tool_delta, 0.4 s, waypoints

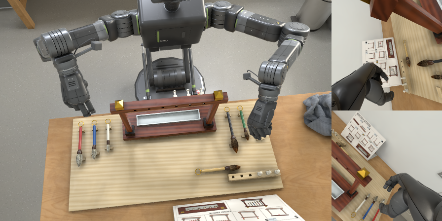R -269 766 371, 0 100 0, 28 1 -96, 40, tips 15 19 124, 24 75 125, 6 74 125, -10 40 66, -21 39 59. L 333 863 300, 47 80 -37, 72 -10 69, 20, tips 15 -22 125, 15 -71 125, 7 -43 74, -10 -40 66, -22 -39 59. Base. Camera 1090, -1 91 41, 100 2 0

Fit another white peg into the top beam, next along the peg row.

R500500500t500500500i500499500r500500500l499501500 L491465571493536450499t500500500i500500500m500500499r500500500l500500500 B500500500
